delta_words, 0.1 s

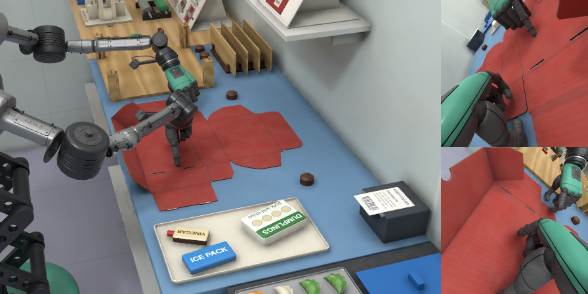R -137 964 1514, 1 100 1, -20 -1 98, 76, tips 15 -16 121, 15 105 124, 6 44 75, -10 40 66, -21 39 59. L -118 969 1750, 23 97 -7, -44 17 88, 22, tips 16 -21 107, 17 -73 107, 6 -44 74, -10 -40 67, -21 -39 60. Base. Camera 975, -1 53 85, 100 1 0

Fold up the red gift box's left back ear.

R left 1 down 23 near 5 tipnear 1 tipleft 1 close 15t498511503i502483505m500500500r499500500l500500500 L right 2 down 2 away 1 tipaway 0t500500500i500500500m500500500r500500500l501500500 B500500500
